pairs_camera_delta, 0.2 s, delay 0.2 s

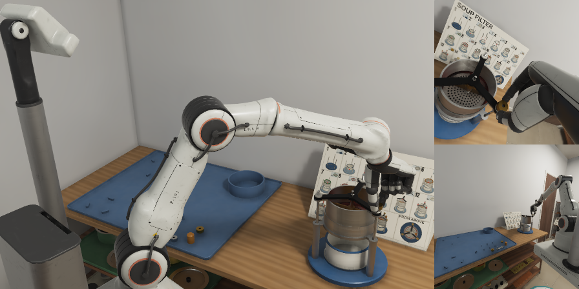R 460 167 1383, 4 90 43, 70 -33 63, 11, tips 21 42 177, 22 86 178, 9 64 99, -14 59 89, -31 58 80. Base. Camera 1036, -4 -90 -42

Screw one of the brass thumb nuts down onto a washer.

position x=+0 y=-1 z=+0 grip=+6 thumb thumb_x=-5 thumb_y=-4 thumb_z=+0 index index_x=+6 index_y=+4 index_z=+0 middle middle_x=+0 middle_y=+0 middle_z=+0 ring ring_x=+0 ring_y=+0 ring_z=-1 little little_x=+1 little_y=+0 little_z=+0 | base forward=+0 left=+0 turn_left=+0.0
